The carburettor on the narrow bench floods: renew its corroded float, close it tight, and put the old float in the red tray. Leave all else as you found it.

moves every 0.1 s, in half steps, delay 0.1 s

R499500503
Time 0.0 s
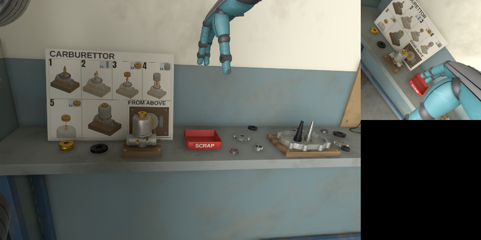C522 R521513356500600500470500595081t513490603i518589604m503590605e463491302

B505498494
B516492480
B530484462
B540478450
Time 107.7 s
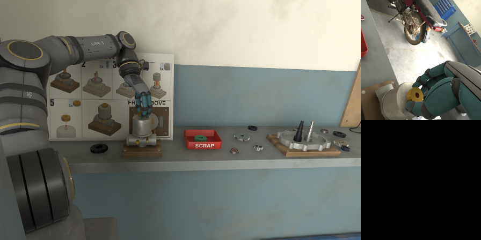C522 R479560419500600499560499420022t513521604i521556606m505556605e429522368

R500496500501386502500t500497500i500503500m500503500
R500496500500366500500t500496500i499505499m500505499
R502498499499358498500
R503498500500354497500i499502500m501502500e520404369
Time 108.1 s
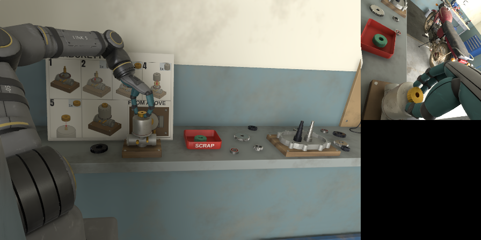C522 R479560419499600500593501463028t513519604i521560606m505559605e421513355

R503498500502354499500
R500500500500354500500i500499500
R498502501500356500500
R498504501500364500500
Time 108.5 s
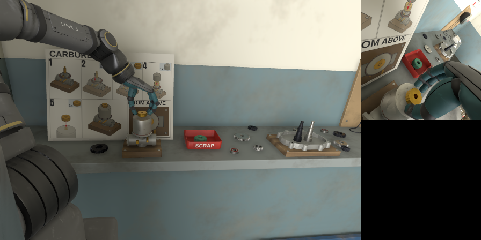C522 R479559419500600500590500544032t513517604i520562606m505562605e428497333

R501508502500374500500
R501510502500382500500
R502506503500386500500
R502502503502386499500
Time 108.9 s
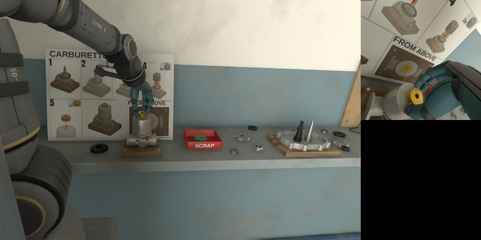C522 R479560418499600500536500593032t513517604i520561605m506561605e449489322

R502500503502378499500
R502498503502368499500
R502498503503360500500
R501498502503356500500
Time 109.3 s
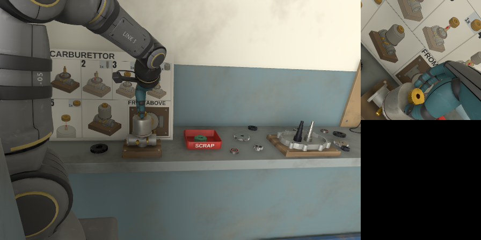C522 R479560418500600499480501598032t513517604i520561605m506561605e461489326

R503498500501354502500
R502500499501354502500
R503500500500356500500
R503502500500356500500
